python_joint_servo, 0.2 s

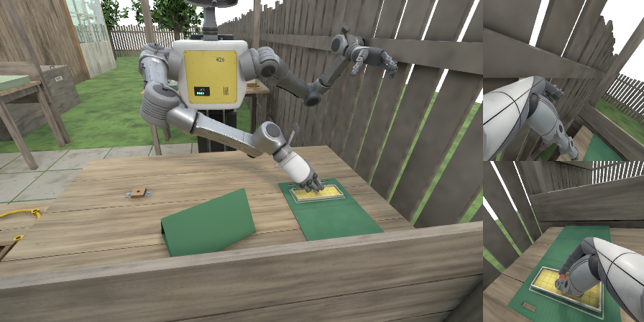R joints 82 4 -98 80 23 -36 141, 568 355 41, -16 67 -73, 98 18 -6, 2, tips 16 37 134, 18 61 135, 7 48 68, -11 47 60. L joints -32 49 83 125 -100 71 -113, 323 586 356, 82 -33 -47, -43 -90 -11, 104, tips 9 10 133, 25 -112 135, 6 -113 135, -11 -113 131. Torso joints 679. Base. Camera 1135 63 471, -86 6 -50, 7 100 1
right.servo_j([1.433, 0.076, -1.718, 1.399, 0.399, -0.635, 2.465])
right.gripper.move(0.002)
right.move_thumb(0.016, 0.037, 0.134)
right.move_index(0.018, 0.061, 0.135)
right.move_middle(0.007, 0.048, 0.068)
right.move_ring(-0.011, 0.047, 0.060)
left.servo_j([-0.564, 0.855, 1.443, 2.174, -1.738, 1.237, -1.964])
left.gripper.move(0.104)
left.move_thumb(0.009, 0.010, 0.133)
left.move_index(0.025, -0.112, 0.135)
left.move_middle(0.006, -0.113, 0.135)
left.move_ring(-0.011, -0.113, 0.131)
torso.move(0.679)
base.move(0.000, 0.000, 0.000)

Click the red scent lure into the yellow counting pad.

right.servo_j([1.425, 0.070, -1.718, 1.387, 0.393, -0.631, 2.462])
right.gripper.move(0.000)
right.move_thumb(0.017, 0.047, 0.130)
right.move_index(0.019, 0.050, 0.131)
